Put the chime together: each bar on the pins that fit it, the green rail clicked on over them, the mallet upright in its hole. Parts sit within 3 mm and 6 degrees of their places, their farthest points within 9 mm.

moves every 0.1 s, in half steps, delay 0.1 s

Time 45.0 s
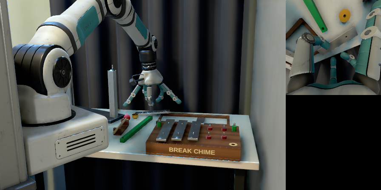C515 R511604602508600501518498598041t500471633i611464631m517523633r483523633l387464629e473498514

hold
hold
hold
hold
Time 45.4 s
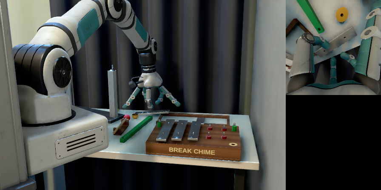C515 R511606602508600501519497598041t500471633i611464631m517523633r483523633l387464629e473500515

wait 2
R502510497496500499500
R502522497493500500500
R502528497493500500500
R502524497
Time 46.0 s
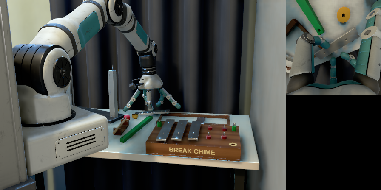C515 R511610602508600498519501598041t500471633i611464631m517523633r483523633l387464629e473503516

R502520497497502500500
R502514497
R501506498500500500500
R500500497
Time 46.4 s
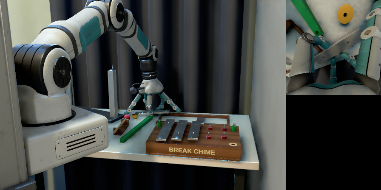C515 R512614602508600496520503598041t500471633i611464631m517523633r483523633l387464629e474508518

hold
Rt500503500m498499500r501499500
Rt500506500m496496500r503496500
hold
Rt500505500m497496500r503496500
